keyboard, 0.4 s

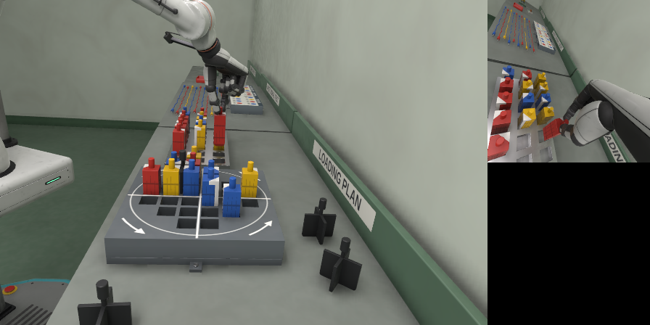R -54 245 1063, 3 100 7, 58 -8 81, 1, tips 22 49 176, 23 78 178, 9 64 89, -14 61 79, -31 60 72. Camera 443, 3 37 93, 100 -7 0

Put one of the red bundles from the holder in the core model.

> a2 r55 s69 x1
